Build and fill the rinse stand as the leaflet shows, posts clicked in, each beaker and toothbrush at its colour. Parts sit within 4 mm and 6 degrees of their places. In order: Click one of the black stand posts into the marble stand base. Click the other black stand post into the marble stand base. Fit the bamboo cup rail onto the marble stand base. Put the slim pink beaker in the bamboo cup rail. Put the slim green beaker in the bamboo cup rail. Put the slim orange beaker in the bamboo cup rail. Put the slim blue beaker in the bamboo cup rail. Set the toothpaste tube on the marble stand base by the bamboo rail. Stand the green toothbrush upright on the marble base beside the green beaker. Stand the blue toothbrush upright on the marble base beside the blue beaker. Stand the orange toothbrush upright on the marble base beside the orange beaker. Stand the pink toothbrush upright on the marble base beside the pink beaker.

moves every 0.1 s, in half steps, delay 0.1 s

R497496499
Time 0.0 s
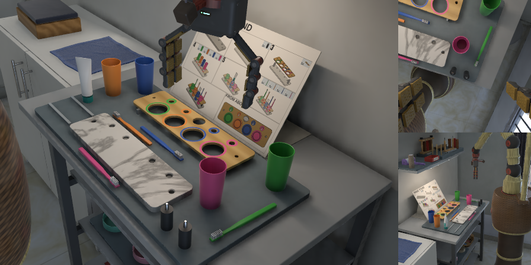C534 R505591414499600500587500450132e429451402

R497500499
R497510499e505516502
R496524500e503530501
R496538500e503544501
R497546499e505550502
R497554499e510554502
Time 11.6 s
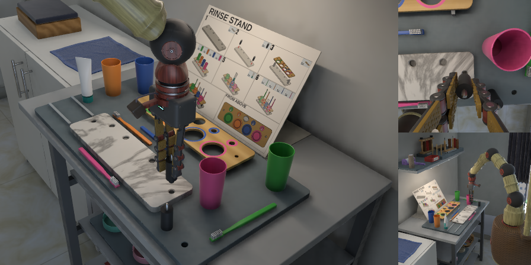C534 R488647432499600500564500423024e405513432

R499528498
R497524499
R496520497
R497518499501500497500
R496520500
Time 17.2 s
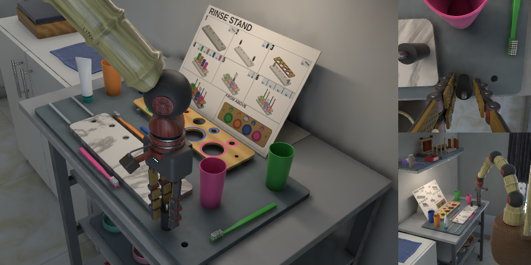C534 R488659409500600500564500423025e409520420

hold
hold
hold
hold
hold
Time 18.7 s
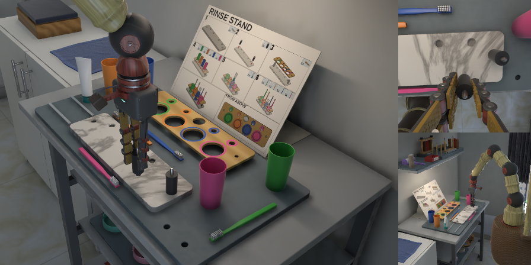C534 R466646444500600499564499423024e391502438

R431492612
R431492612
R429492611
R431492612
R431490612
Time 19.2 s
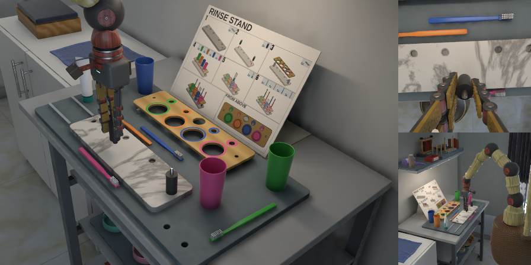C534 R449644472501600499564499423024e381497451

R431490612
R432490609
R435494601
R451500579
R467506553
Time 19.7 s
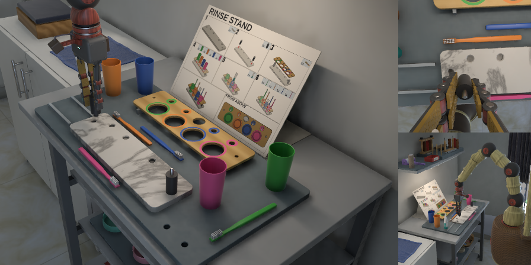C534 R435643496501600499564499423024e374495460

R484506526
R495500507
hold
hold
hold
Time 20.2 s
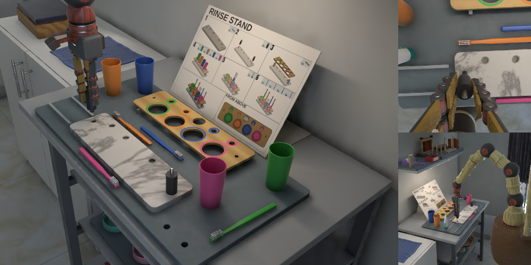C534 R432644500500600500564500423024e373496463

R498510501
R498524501
R497532499499500498500
R499530498
R496524497
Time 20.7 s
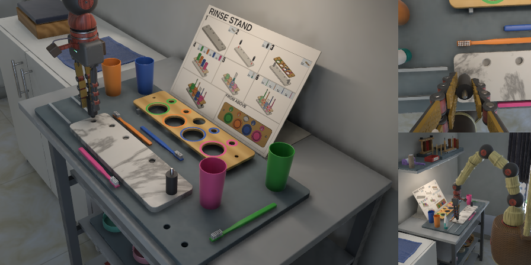C534 R432650501501600499564499423024e376499465

R496522497
R496520497
R497520499
R497518499
R496524497
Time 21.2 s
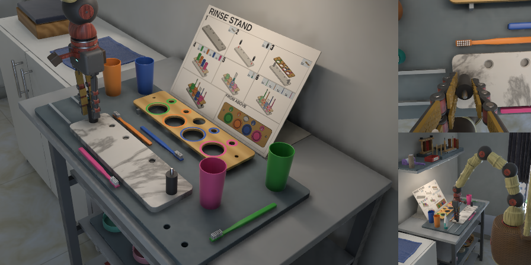C534 R432655500501600499564499423024e378502467

hold
hold
R497516499
R497508499
R497500499
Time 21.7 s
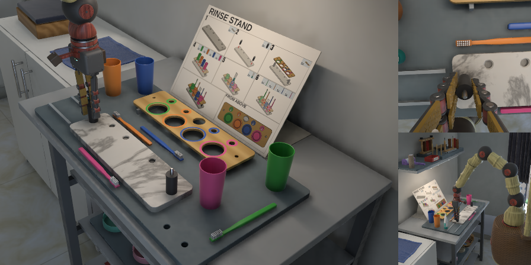C534 R432655500501600499564499423024e378502467

R497494499
hold
hold
R496504497
R496514497
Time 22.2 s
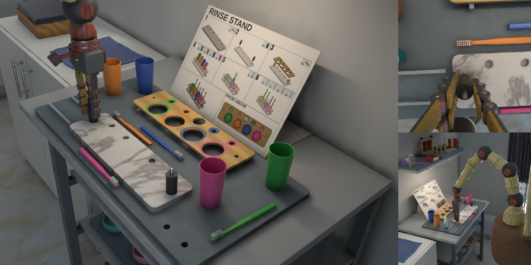C534 R432654500501600499564499423024e378501467

R496522497
R496528497
R496532497
R496536497
hold
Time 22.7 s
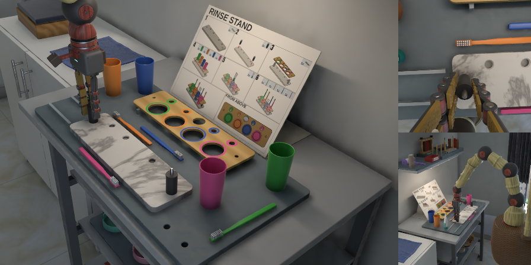C534 R432655500501600500564499423024e379502467

R495532498
R496520497
R497508499
R497498499
R497492499
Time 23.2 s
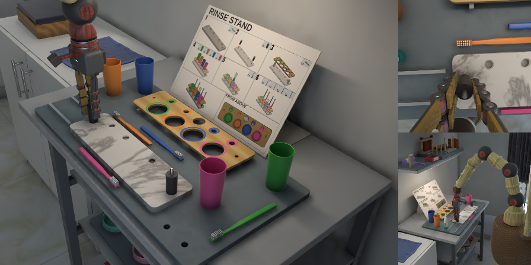C534 R432655500501600500564499423024e378502467

hold
R497490499
hold
hold
R496496497
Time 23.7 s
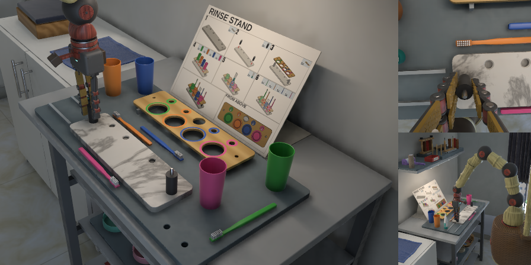C534 R432655500501600500564499423024e378501467

hold
hold
hold
R497496499
hold
hold
hold
R497496499500500500518
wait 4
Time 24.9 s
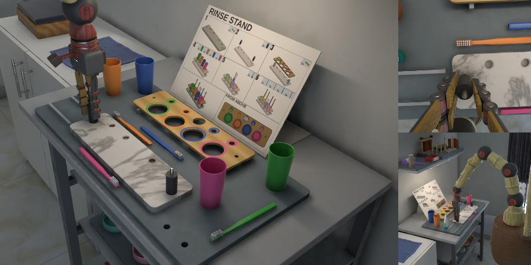C534 R432655500501600500564499423029e378501466

hold
hold
hold
R497492499
R497470499
R502444499500502500540
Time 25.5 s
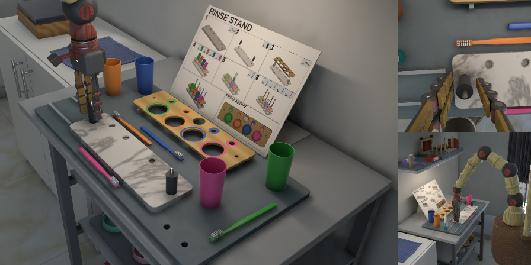C534 R432655500501600500564499423042e378501466

R515418499500510500540
R536414495500524500540
R573434494500548500540
R604466492500568500540
R622488493501578502540
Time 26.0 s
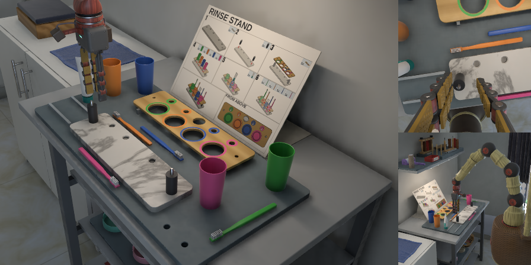C534 R439638500501600500550499414044e374495462

R624496492500580500540
R621500490500580500540
R618502489501580497540
R618506489501582497540
R615510492501582497540
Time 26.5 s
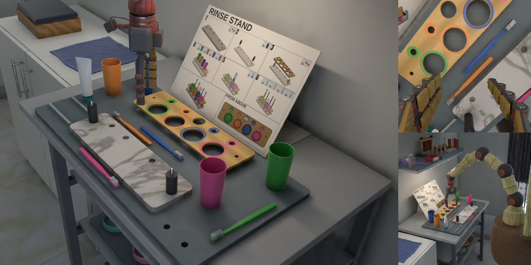C534 R473638498499600499477499403090e396510463

R608518492502580499537
R592522495501572497500
R563522495501554497500
R533518499501534497500
R511510499501516497500
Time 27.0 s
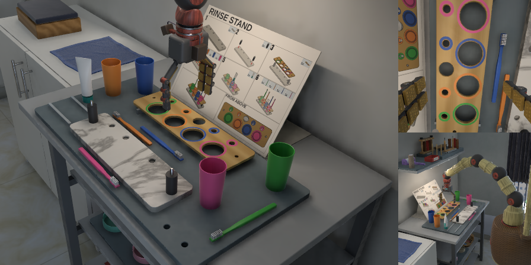C534 R496643497499600500428499431129e408523464

hold
hold
hold
R497500499
R497520499
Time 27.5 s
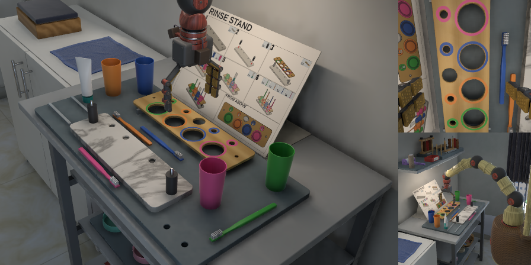C534 R498644497500600500423500436132e410526464

R496544500
R496564500
R496566502499500498500
R496560502
R496546500
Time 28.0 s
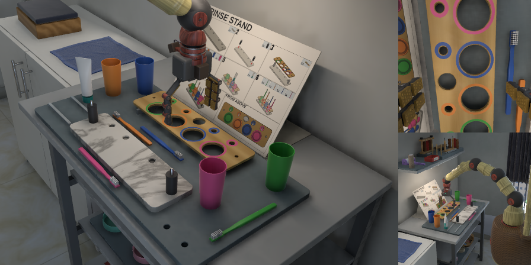C534 R497658497500600499423499436132e413533466

R497524499
hold
hold
R497494499502500499473
R497496499
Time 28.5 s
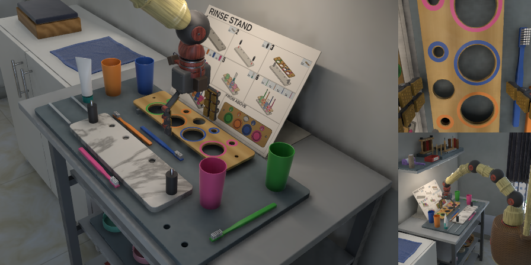C534 R497663497500600500423500436132e414535466

R497496499500500500500
hold
hold
hold
hold
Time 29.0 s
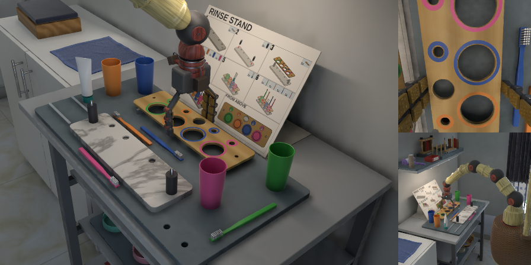C534 R497663497500600500423500436115e414535466

hold
hold
hold
hold
hold
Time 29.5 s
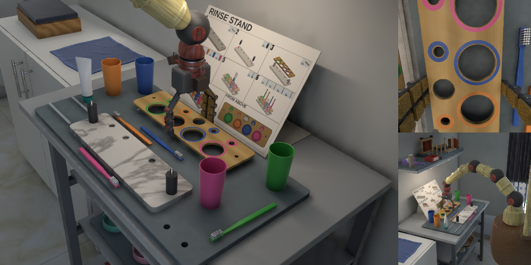C534 R497663497500600500423500436114e414535466

R492474497
R481452494
R452428484
R419426470
R400428455
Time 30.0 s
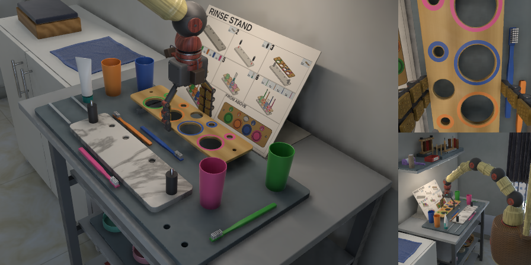C534 R494656496500600500423500436114e410528464

R398436442
R403446429
R410452421
R419460411
R427468410
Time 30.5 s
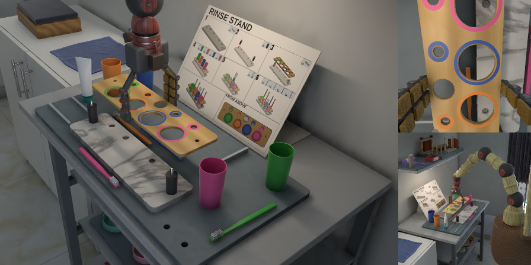C534 R468640479501600501423501436114e389502452

R445486425
R468500447
R486506473
hold
hold
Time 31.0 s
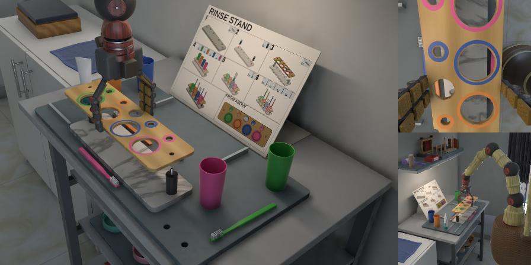C534 R459639465500600500423500436114e384498447

hold
hold
hold
R497512499
R497528499
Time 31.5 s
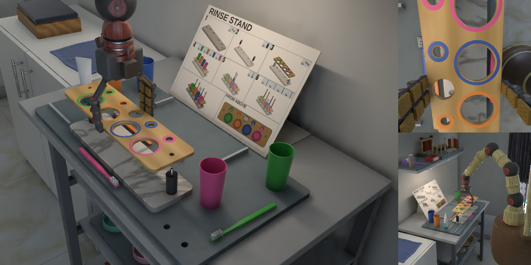C534 R459639465500600500423500436114e384498447

R496536500
R498528501
R497520499
R497516499
R497516499
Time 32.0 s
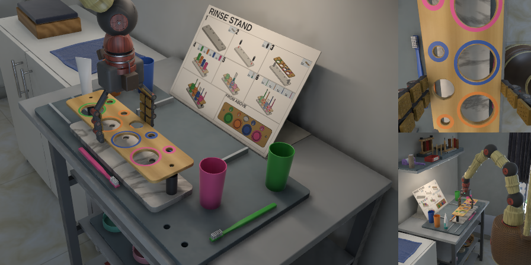C534 R459647465500600500423500436114e388501448

R498518501
R498510501
hold
R497498499
hold
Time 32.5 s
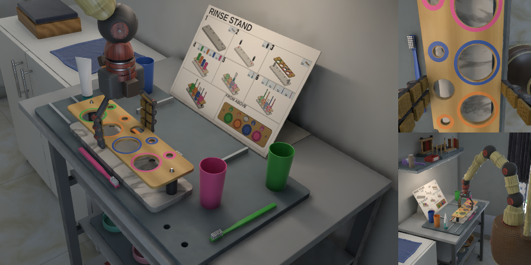C534 R459650465500600500423500436114e390503448

hold
R497496499
hold
hold
hold
R497496499500500500518
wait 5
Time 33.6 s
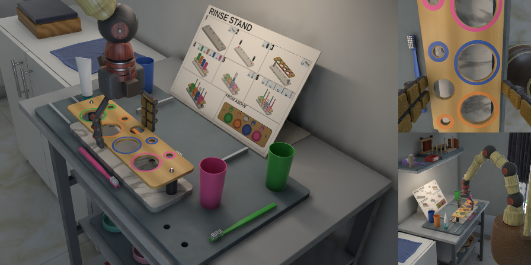C534 R459650465500600500423500436126e390503448

hold
hold
R499490498
R505474493
R522460482501502497460
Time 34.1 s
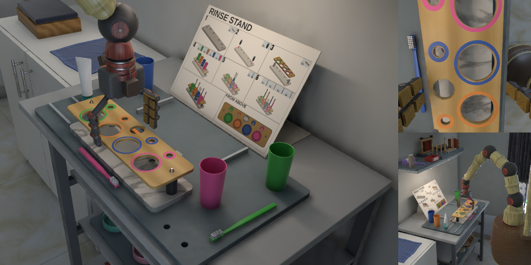C534 R459650465500600500423500436132e390503448

R550458461501506497460
R575462441500508500460
R592468430500510500500
R596470428500510500500
R592468430499510498460
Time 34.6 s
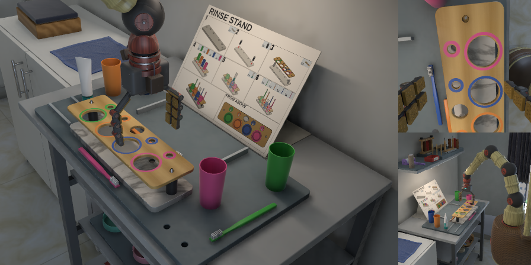C534 R476641453500600501419500441123e394504442

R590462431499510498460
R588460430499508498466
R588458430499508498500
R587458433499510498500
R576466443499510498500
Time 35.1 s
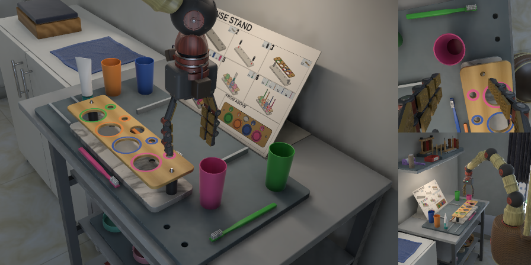C534 R500632436500600501415500447077e405512434

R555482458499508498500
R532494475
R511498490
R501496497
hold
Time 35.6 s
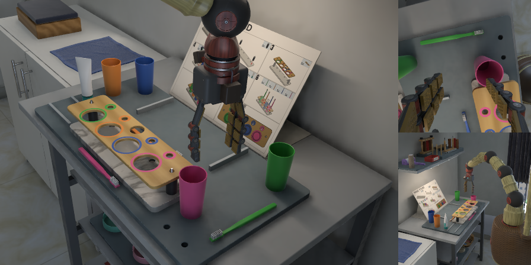C534 R511630428500600500413500451076e413520430

hold
R486492489
R472490481
R452500468
R443518464500502500500
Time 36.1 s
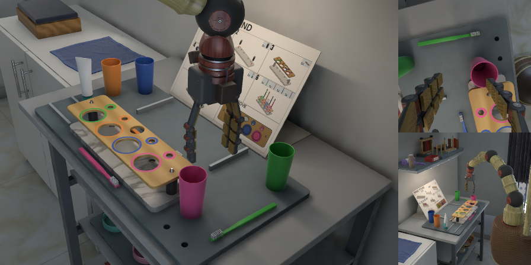C534 R508629426500600500413500451076e411518429

R455532469
R475532481
R490534494
R495536498
R497534499
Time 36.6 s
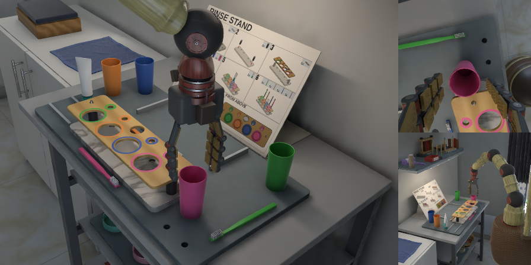C534 R500637421500600500412500452076e408515426

R496528497
R496516497
hold
hold
R496494502499500498477
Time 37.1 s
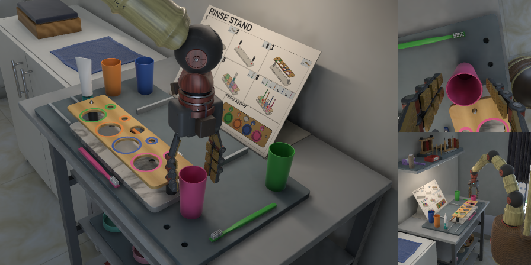C534 R500643420500600500412500452076e410519426

hold
R497496499
hold
hold
hold
